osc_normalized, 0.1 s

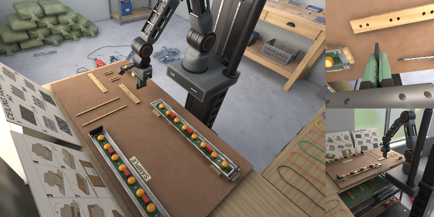R 415 -28 99, 0 -1 -100, 0 -100 1, 4. Base. Camera 850 581 680, -50 -50 -71, -77 64 9

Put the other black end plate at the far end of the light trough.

[-0.029, 0.154, -0.018, 0.000, 0.000, 0.000, 1.00, 0.000, 0.000, 0.000]
